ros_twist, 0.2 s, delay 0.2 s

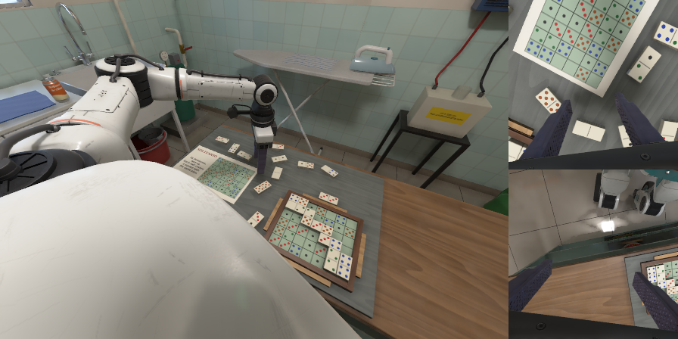R 322 -188 271, 0 0 -100, 0 100 0, 128. L 453 410 68, -1 2 -100, 55 83 1, 68. Base. Head 49 46. Camera 123 61 530, 46 52 -72, 75 -66 0

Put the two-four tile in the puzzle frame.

right_twist: {linear: {x: 0.000, y: 0.000, z: 0.000}, angular: {x: 0.00, y: 0.00, z: 0.00}}
right_gripper: {position: 0.128}
left_twist: {linear: {x: 0.019, y: 0.256, z: -0.018}, angular: {x: -0.05, y: 0.01, z: -0.81}}
left_gripper: {position: 0.068}
cmd_vel: {linear: {x: 0.000, y: 0.000}, angular: {z: 0.00}}
head: {pan: 0.00, tilt: 0.00}
